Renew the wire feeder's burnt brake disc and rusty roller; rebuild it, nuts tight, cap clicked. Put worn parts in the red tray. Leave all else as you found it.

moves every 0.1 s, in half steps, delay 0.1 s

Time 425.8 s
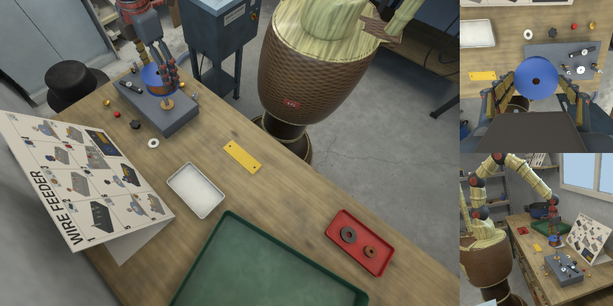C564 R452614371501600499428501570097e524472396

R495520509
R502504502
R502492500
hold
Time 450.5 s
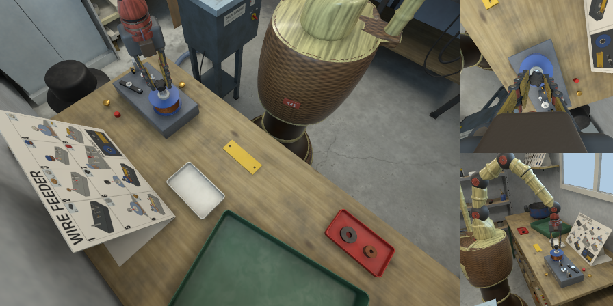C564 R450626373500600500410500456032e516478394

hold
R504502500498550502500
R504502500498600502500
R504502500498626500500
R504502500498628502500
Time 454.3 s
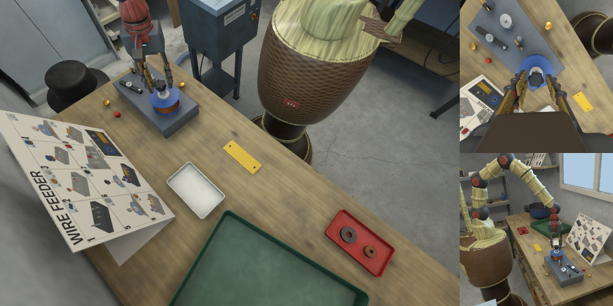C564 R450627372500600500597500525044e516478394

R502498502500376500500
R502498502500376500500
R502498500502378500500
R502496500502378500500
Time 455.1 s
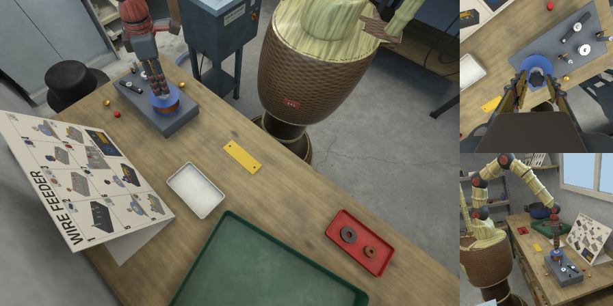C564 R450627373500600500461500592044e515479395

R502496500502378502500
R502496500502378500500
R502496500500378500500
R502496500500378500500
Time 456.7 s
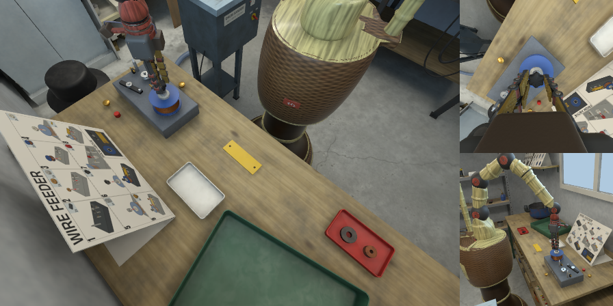C564 R450627372500600500499500400033e515479394

hold
hold
hold
R502496500498546502500
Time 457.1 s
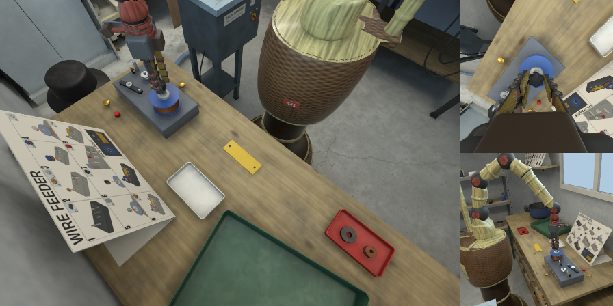C564 R450627372500600500499500400032e515479394

R502496500498594502500
R502496500498622500500
R502496500498624500500
R502496502498624500500
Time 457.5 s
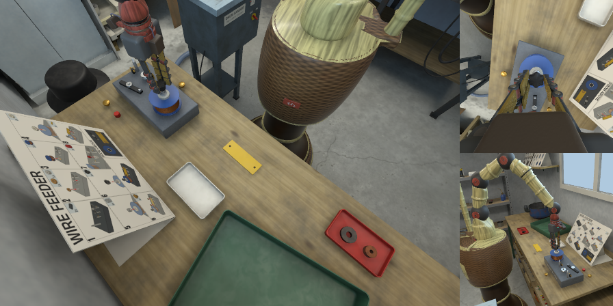C564 R450627372500600500450500414032e515479394

R502496502498622502500
R502496502498622502500
R502496502498624502500
R504496502498624502500
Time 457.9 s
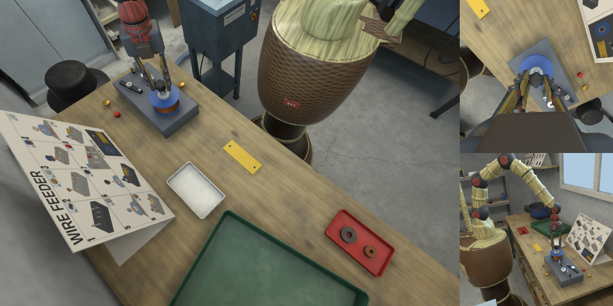C564 R450627372501600500402501481032e515479394

R504496502498624502500
R504496502498622502500
R504496502500622502500
R504496502500622502500
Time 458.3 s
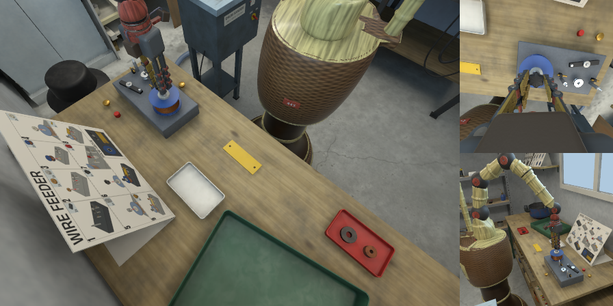C564 R450627372500600500422500562032e515479394

R504496502500624502500
R504496502500624502500
R504496500498624500500
R504496500498622500500
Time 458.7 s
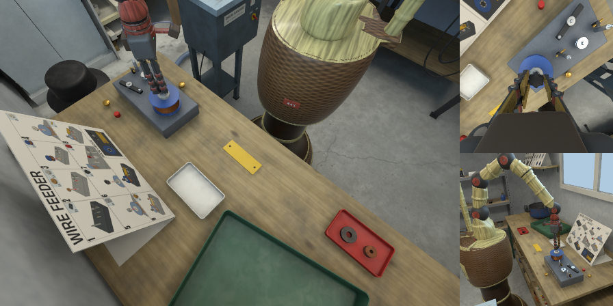C564 R450627373500600500486500599032e515479394

R504496500498622500500
R504496500498624502500
R504496500498624502500
R504496500498624502500
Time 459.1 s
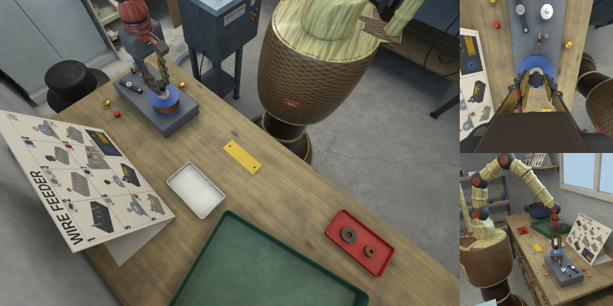C564 R450627373500600500573500568032e515479394

R504496500498622502500
R504496498498622502500
R504496498498624502500
R502496498498624502500
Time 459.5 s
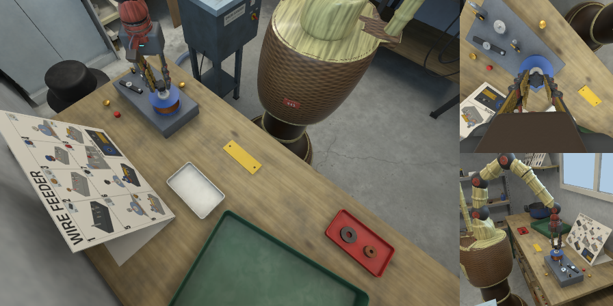C564 R450627373501600500600499500032e515479394

R502496500498616502511
R502496500498580502500
R502496500500540502500
R502496500500512502500
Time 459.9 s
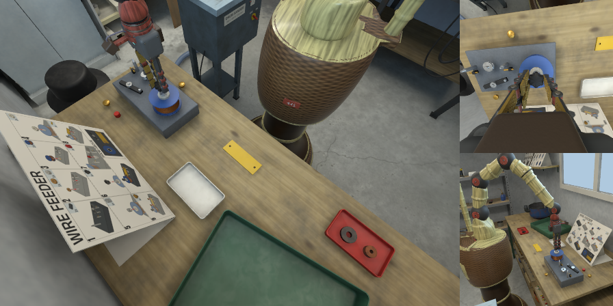C564 R450627373501600500565500424032e515479394

hold
hold
hold
hold
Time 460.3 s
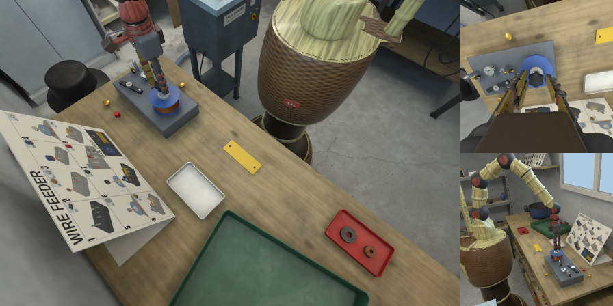C564 R450627372500600500561500421043e516479394

hold
R504496500500452500500
R504496500500404500500
R502496500500380500500
R502496502502378500500
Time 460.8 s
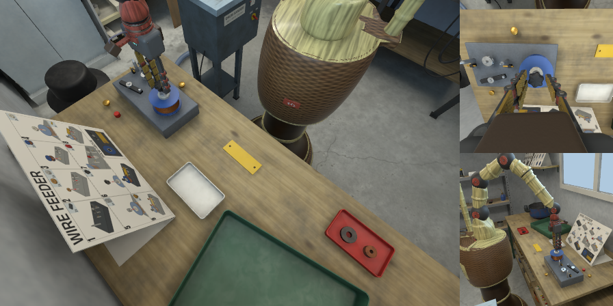C564 R450627372500600500576500435043e516479394

R502498502502376500500
R504498500500376500500
R504496500500378500500
R502496502500378500500
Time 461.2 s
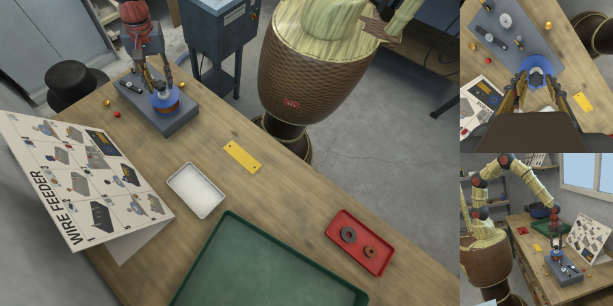C564 R450627372500600500597500525043e515479394

R502496502502378500500
R502496502502376500500
R502496500500376500500
R502496502500376500500
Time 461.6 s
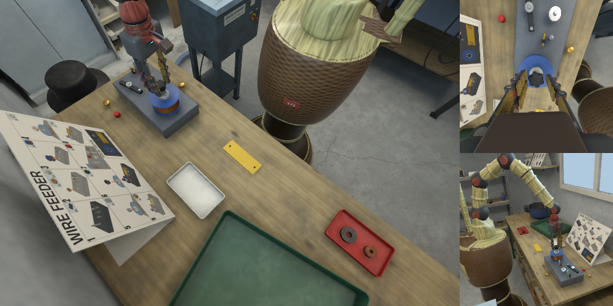C564 R450627373500600500544500590043e515479394

R502496502500378500500
R502496500500378500500
R502498500502378500500
R502498500502376502500
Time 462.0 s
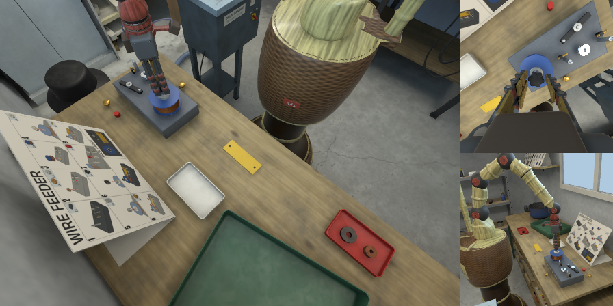C564 R450627373500600500461500592043e515479395

R502496500500376502500
R502496500500378500500
R502496502502378500500
R502496500502378500500
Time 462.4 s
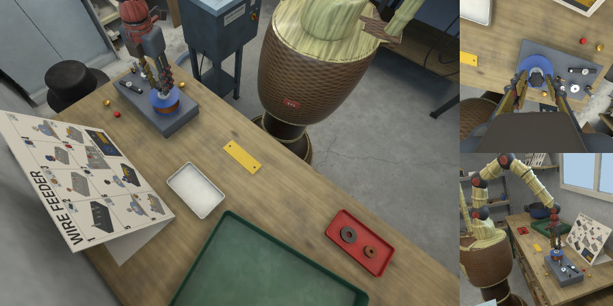C564 R450627372500600500405500531043e515479394

R504496500500376500500
R504496500500376500500
R504498500500378500500
R502496500500378502500
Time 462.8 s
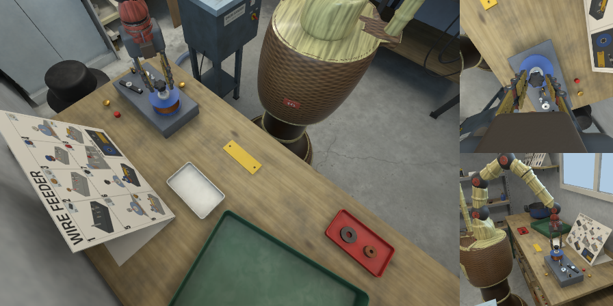C564 R450627372500600500415500448043e515479394

R502496500500378502500
R504496500502384502480
R504496500502420500500
R504496500500460500500
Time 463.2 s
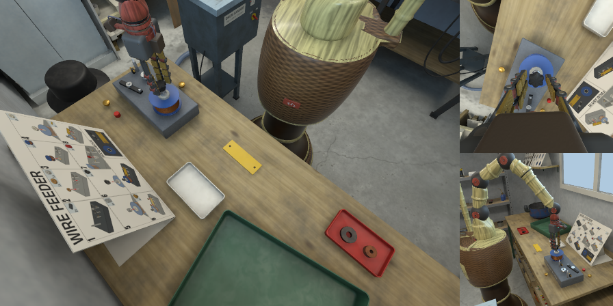C564 R450627372500600500482500402043e515478394

hold
hold
R502496502500500500500
hold
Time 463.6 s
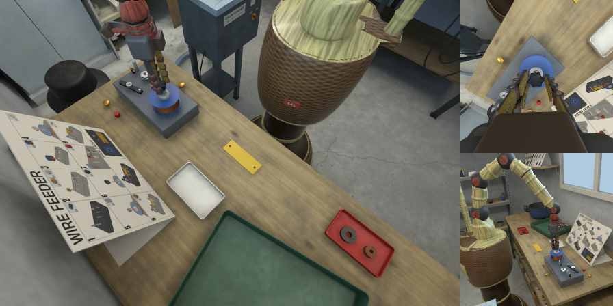C564 R450627372500600500499500400035e516478394

hold
hold
hold
R502496500500548500500
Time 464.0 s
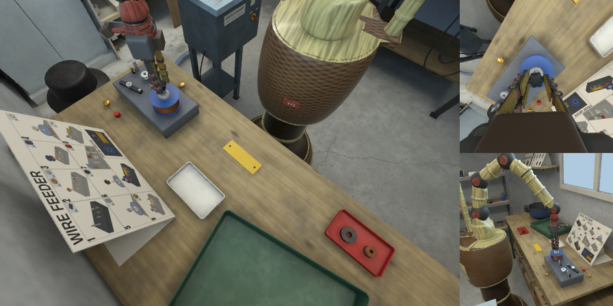C564 R450627372500600500499500400032e515479394

R502496500500596500500
R502496500500620500500
R502496500500622500500
R502496500498624500500
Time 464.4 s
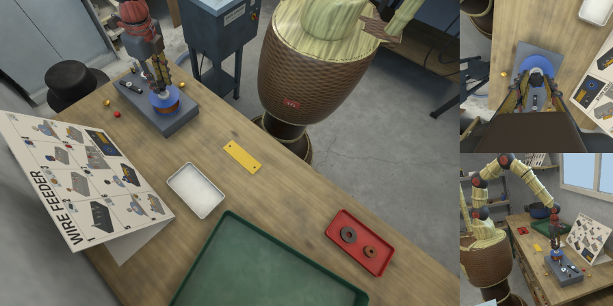C564 R450627372500600500450500414032e515479394

R502496502498624500500
R502496502498622500500
R502496502498622500500
R502496502498624502500
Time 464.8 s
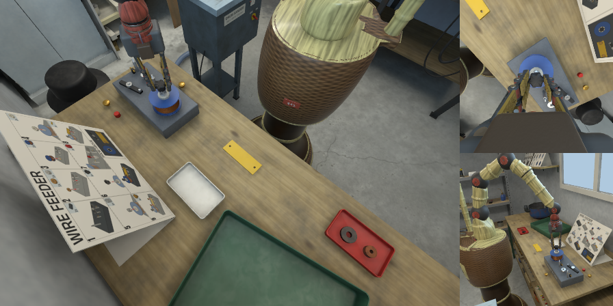C564 R450627372500600500402500481032e515479394

R504496502498624502500
R504496502498624502500
R504496502500622500500
R504496502500622500500
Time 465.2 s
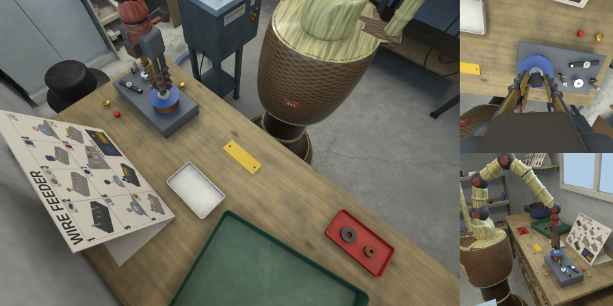C564 R450627372500600500422500562032e515479394

R504496502500624500500
R506496503498624500500
R506496501498624502500
R506496501498622500500
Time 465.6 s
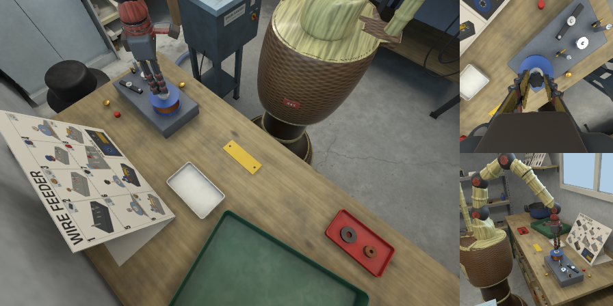C564 R450627373500600500496500600032e515479394

R506496501498622500500
R504498500498622500500
R504498500498624500500
R504496498498624502500
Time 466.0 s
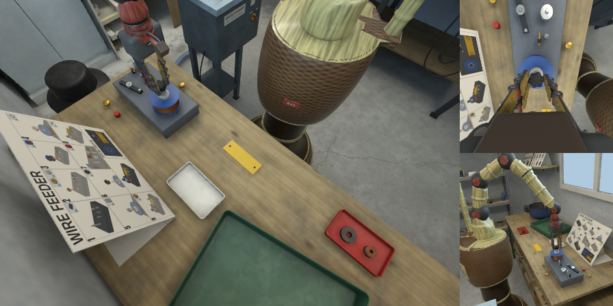C564 R450627373500600501573499568032e515479394

R504496498498624502500
R504496498498622502500
R504496498498622502500
R504496498498624504500
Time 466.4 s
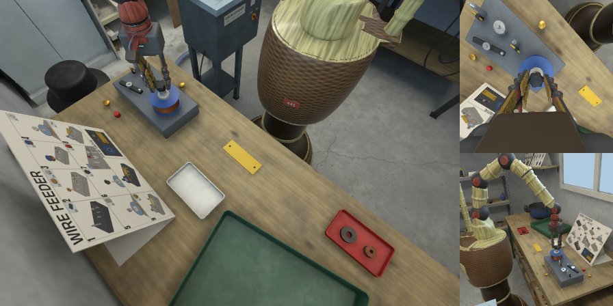C564 R450627373501600501600499500032e515479394

R502496498498616504511
R502496498498580502500
R502496498500540502500
hold
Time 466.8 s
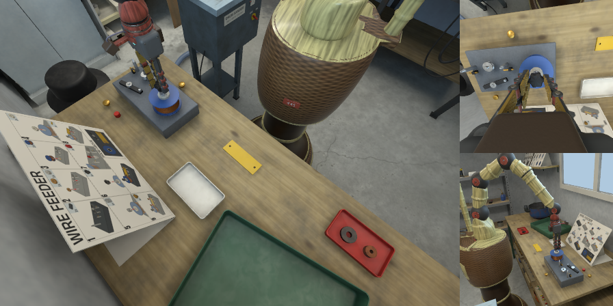C564 R450627373501600500565500424032e515479394

hold
hold
hold
hold
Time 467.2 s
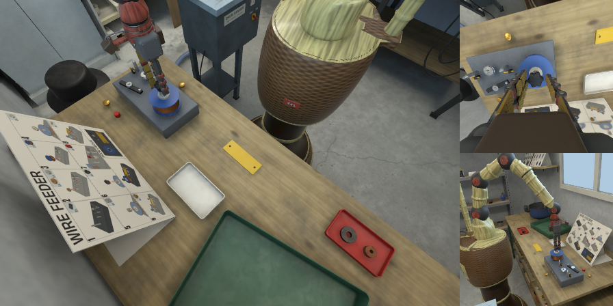C564 R450627372500600500561500421043e515479394

hold
hold
R502496502500452500500
R502496502500406500500
R504498502500380500500
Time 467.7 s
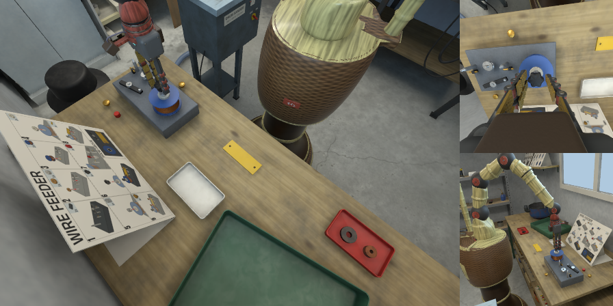C564 R450627372500600500576500435043e515479394

R504498500500378500500
R504496500500376500500
R502496500500376500500
R502496502502376502500
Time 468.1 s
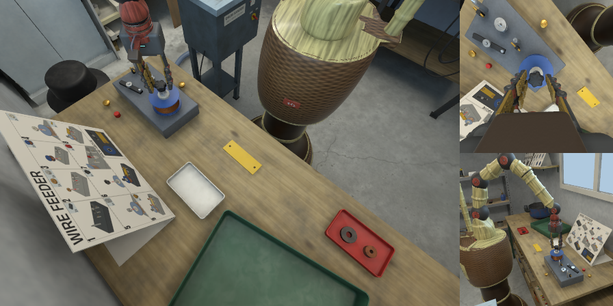C564 R450627372500600500599500514043e515479394

R502496502502378502500
R502496502500378500500
R502496502500378498500
R502496502502376500500
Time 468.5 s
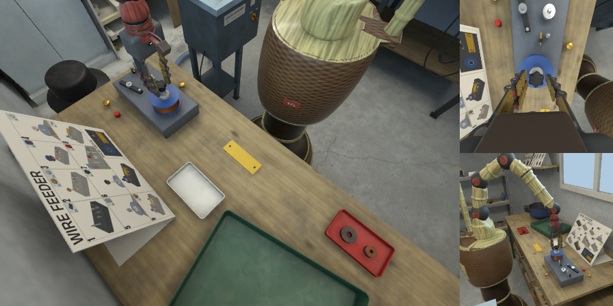C564 R450627373500600500554500584043e515479394

R502496500502376502500
R504496500502376500500
R502496500500378500500
R502498500500378500500
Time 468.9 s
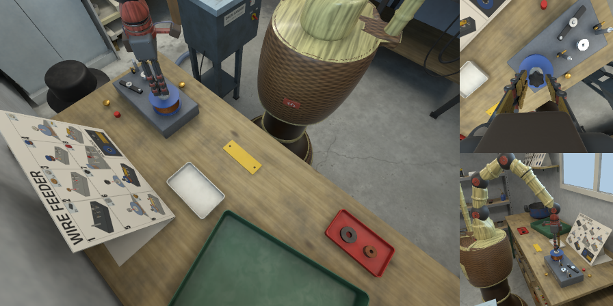C564 R450627373500600500481500598043e515479394

R502498502500378500500
R502496502502376500500
R502496500502376502500
R502496498502378502500
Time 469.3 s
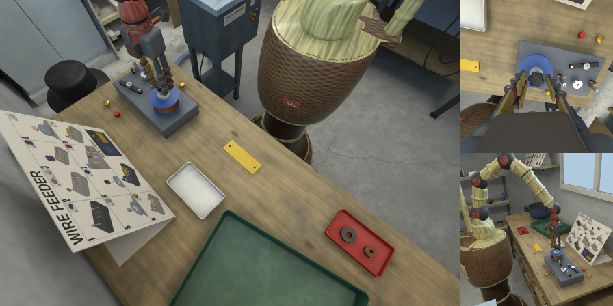C564 R450627373500600500409500541043e515479394

R504496500500378500500
R502496500500378500500
R502498502500376500500
R502498500502376500500
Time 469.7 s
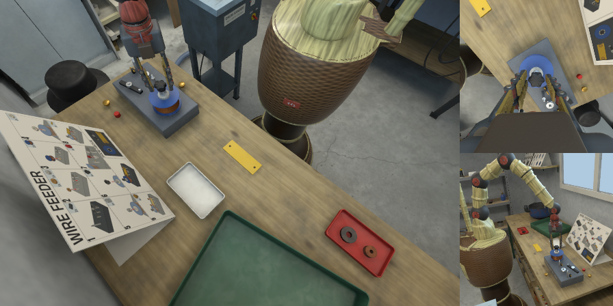C564 R450627372500600500409500458043e515479394

R504496500502378500500
R504496500502378500500
R504496500500384500480
R502496500500420500500
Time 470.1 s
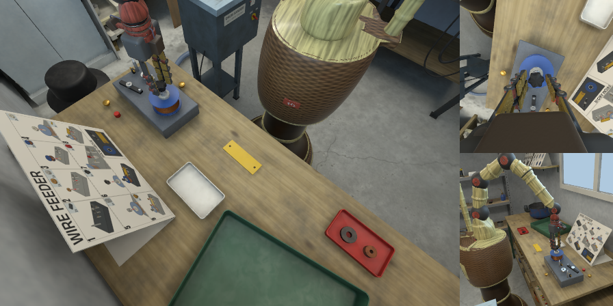C564 R450628372500600500473501404043e515479394

R502496502500462502500
R504496502500488502500
hold
R502496500
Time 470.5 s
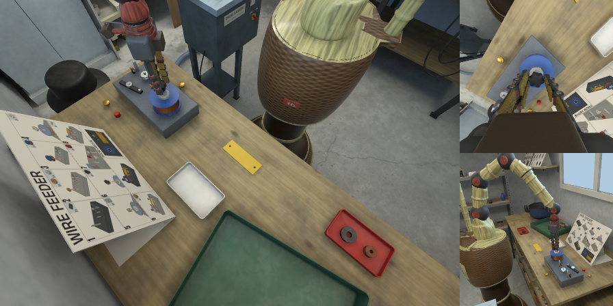C564 R450627373500600500500500400034e515479394

hold
hold
hold
hold
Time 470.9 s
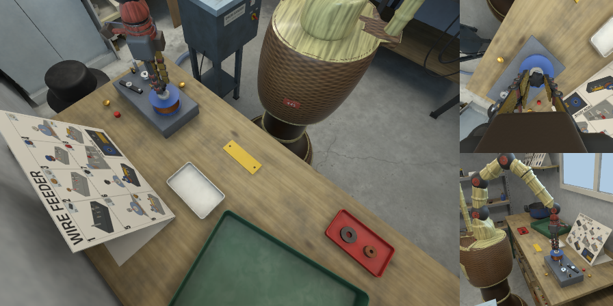C564 R450628373500600500500500400032e515479394

R502496500498548500500
R502496500498596500500
R502496500498622500500
R502496500498622500500
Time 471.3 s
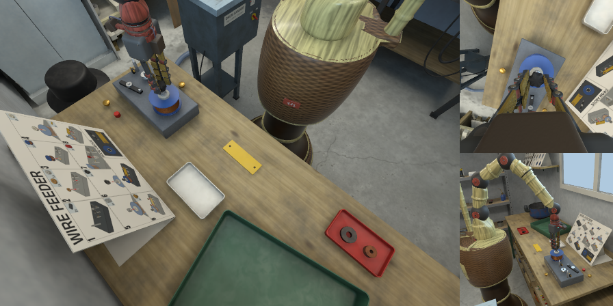C564 R450628372500600501459500409032e515479394

R502496500498624500500
R502496500498624502500
R502496500496624502500
R502496502496622502500
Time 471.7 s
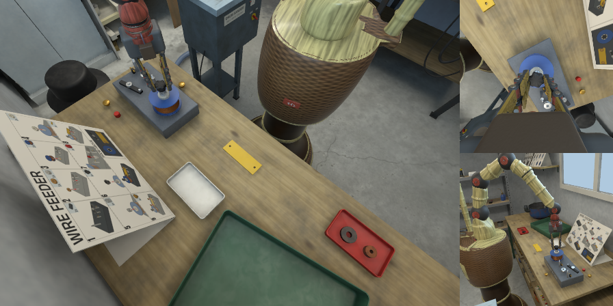C564 R450628372500600501404501471032e515479394

R502496502498622502500
R502496502498624502500
R502496502498624502500
R504496502500624502500
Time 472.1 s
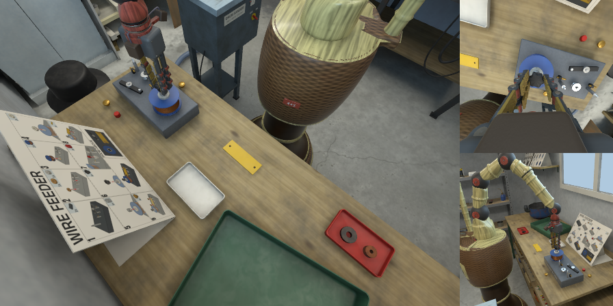C564 R450628372501600500416501554032e515479394

R504496502500622502500
R504496502500622502500
R504496502500622502500
R504496502500624502500
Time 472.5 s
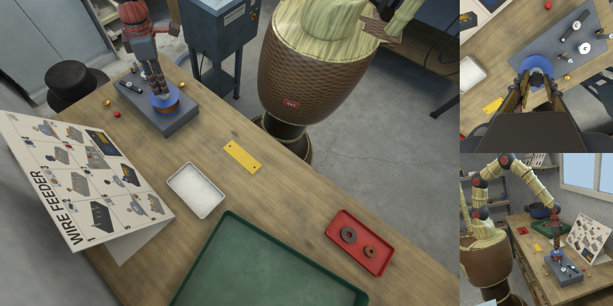C564 R450628372500600500475500597032e515479394

R504496502500624502500
R504496500498622502500
R504496500498622502500
R504496500498624502500
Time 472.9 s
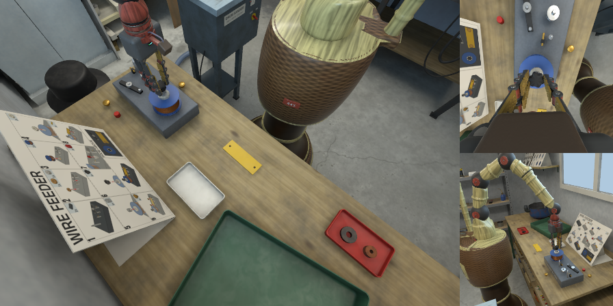C564 R450628373500600500565500576032e515479394

R504496500498624502500
R504496500498622502500
R504496500498622502500
R504496500498624502500
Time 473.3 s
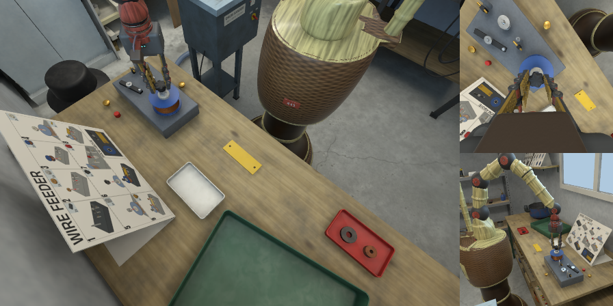C564 R450628373501600500600499500032e515479394

R504496500498624502500
R504496500498616502511
R504496500500580502500
R504496500500540502500
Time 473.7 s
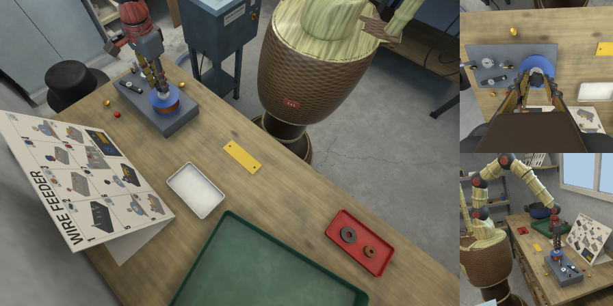C564 R450628373500600500568500427032e515479394

hold
hold
hold
hold
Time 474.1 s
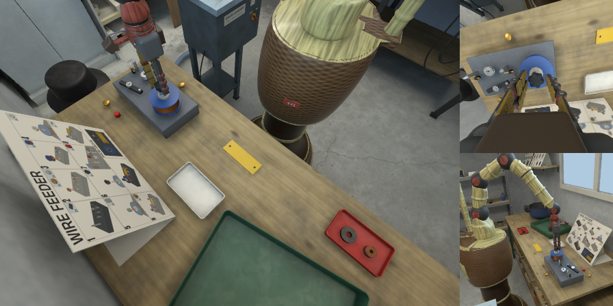C564 R450628372500600500561500421043e515479394

hold
R502496500
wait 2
R502496500500452500500
R502496500500404500500
R502496502500380500500
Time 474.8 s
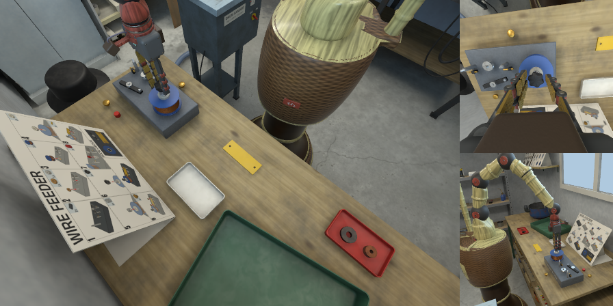C564 R450628372500600500576500435043e515479394

R504498502502378500500
R504498502502378500500
R504496500500376500500
R502496502500376500500
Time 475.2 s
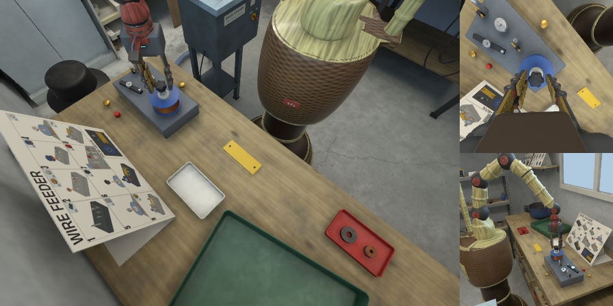C564 R450628372500600500600500504043e515479394

R502496502500378500500
R502496502502378500500
R502496500502378500500
R502496500500376500500
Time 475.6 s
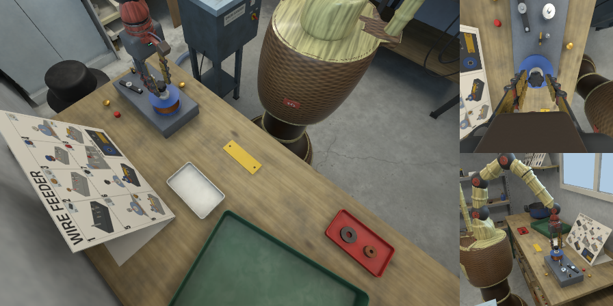C564 R450628373500600500554500584043e515479394

R502498500500376500500
R502496502500376500500
R502496502502378500500
R502496500502378502500
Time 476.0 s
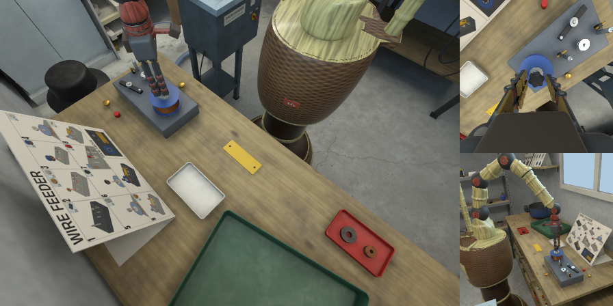C564 R450628373500600500471500596043e515479394

R502498500500378502500
R504498500500376500500
R502496502502376500500
R502496500502378500500
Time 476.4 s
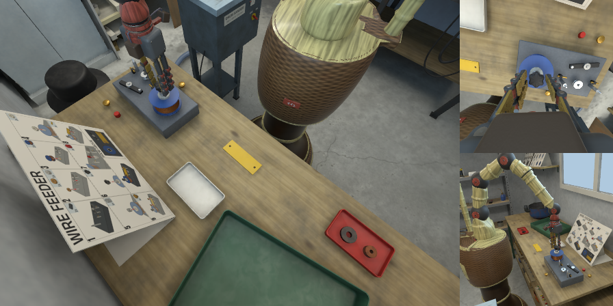C564 R450628373500600500409500541043e515479394

R502496500500378500500
R502496500500378500500
R502496500500376502500
R504496500502376502500
